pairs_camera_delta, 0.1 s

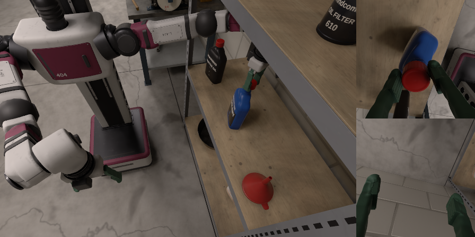R -228 179 539, -1 57 82, 98 -18 13, 100. L 270 -129 694, -1 56 83, -76 53 -37, 38. Camera 1373, 1 -57 -82

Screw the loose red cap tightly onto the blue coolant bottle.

R: position x=+0 y=+0 z=+0 rotation rx=-0.1 ry=+0.0 rz=+0.0 | L: position x=-6 y=-3 z=+2 rotation rx=-0.1 ry=-0.2 rz=+0.1 grip=-10
